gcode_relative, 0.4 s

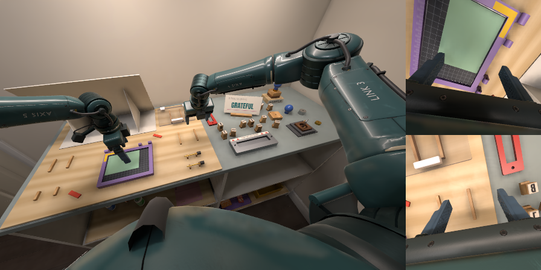R 579 -132 951, 37 -1 -93, 0 -100 1, 80. L 509 177 924, 5 1 -100, 98 17 5, 96. Base. Camera 107 -22 1342, 68 -20 -71, -28 -96 0

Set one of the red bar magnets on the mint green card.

T2 G91 G1 X56.9 Y-66.0 Z-2.7 A-0.2 B1.5 C26.2 S95.7
